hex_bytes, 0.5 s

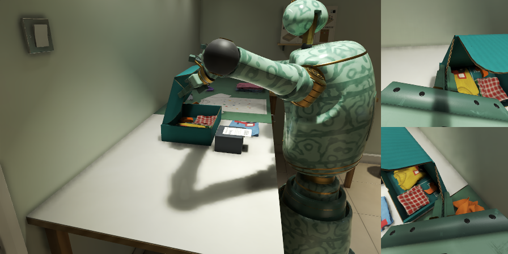R 28 253 1416, -60 69 -41, -73 -27 63, 2. L -37 261 1033, -70 62 35, 51 9 86, 2. Base. Camera 1266, 0 37 93, 100 0 0

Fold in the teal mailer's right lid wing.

81D72A8165A980CB11FFF800800800800800800FFF800800800
